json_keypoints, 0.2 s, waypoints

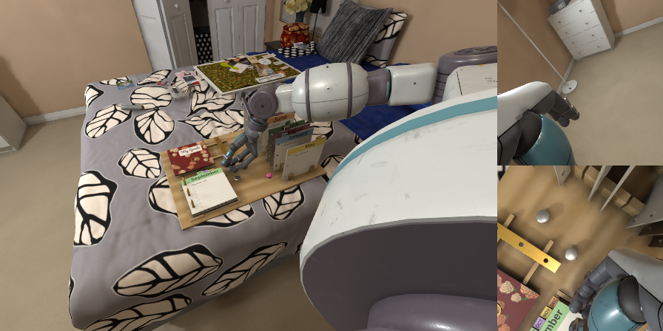R 537 -509 760, 48 68 -55, -30 -46 -84, 7, tips 21 45 153, 33 72 154, 9 72 155. L 789 338 1073, 0 0 -100, -100 0 0, 119, tips 22 14 152, 30 -130 154, 6 -130 154. Base. Head -60 45. Camera 203 -70 1297, 35 -61 -71, -87 -50 0
{"right": {"points": [479.8, -591.1, 826.1, 541.4, -502.6, 771.6, 533.3, -515.1, 748.9], "thumb": [20.9, 44.5, 153.4], "index": [32.9, 71.8, 154.3], "middle": [8.7, 72.4, 154.6]}, "left": {"points": [789.6, 338.2, 1193.4, 720.0, 338.2, 1073.4, 859.0, 338.3, 1073.3], "thumb": [21.5, 13.7, 151.9], "index": [29.9, -129.6, 153.6], "middle": [5.8, -130.1, 154.5]}, "base": [0.0, 0.0, 0.000], "head": [-1.048, 0.784]}

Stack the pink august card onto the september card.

{"right": {"points": [468.1, -599.1, 873.6, 532.3, -511.2, 821.2, 526.1, -525.8, 797.0], "thumb": [20.9, 42.5, 153.3], "index": [32.9, 71.6, 154.3], "middle": [8.7, 73.0, 154.6]}, "left": {"points": [788.4, 338.3, 1194.2, 719.0, 338.3, 1074.2, 858.0, 338.3, 1074.2]}, "base": [-0.2, 0.0, 0.000], "head": [-1.046, 0.785]}
